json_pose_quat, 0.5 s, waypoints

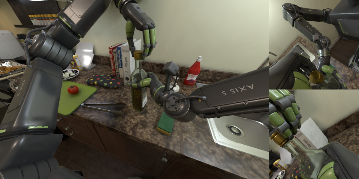R 421 151 215, 14 97 -22, 99 -14 3, 39, tips 14 12 124, 20 67 125, 5 64 125, -12 70 121, -28 88 110. L 414 128 326, -2 -2 -100, 33 94 -3, 22, tips 18 -28 124, 21 -69 126, 4 -62 125, -12 -60 122, -27 -62 110. Head 20 38. Camera 105 31 422, 74 27 -62, 34 -94 0
{"right": {"position": [0.421, 0.151, 0.215], "rotation": [0.402, -0.584, -0.520, -0.477], "gripper": 0.039, "thumb": [0.014, 0.012, 0.124], "index": [0.020, 0.067, 0.125], "middle": [0.005, 0.064, 0.125], "ring": [-0.012, 0.070, 0.121], "little": [-0.028, 0.088, 0.110]}, "left": {"position": [0.414, 0.128, 0.326], "rotation": [0.010, -0.169, -0.986, 0.013], "gripper": 0.022, "thumb": [0.018, -0.028, 0.124], "index": [0.021, -0.069, 0.126], "middle": [0.004, -0.062, 0.125], "ring": [-0.012, -0.060, 0.122], "little": [-0.027, -0.062, 0.110]}, "head": [0.349, 0.662]}

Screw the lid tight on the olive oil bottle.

{"right": {"position": [0.422, 0.150, 0.217], "rotation": [0.409, -0.585, -0.523, -0.466], "gripper": 0.024, "thumb": [0.022, 0.037, 0.121], "index": [0.020, 0.053, 0.122], "middle": [0.004, 0.054, 0.120], "ring": [-0.012, 0.065, 0.121], "little": [-0.028, 0.090, 0.109]}, "left": {"position": [0.413, 0.128, 0.326], "rotation": [0.011, -0.194, -0.981, 0.009], "gripper": 0.008, "thumb": [0.010, -0.058, 0.112], "index": [0.021, -0.049, 0.120], "middle": [0.005, -0.055, 0.122]}, "head": [0.350, 0.663]}
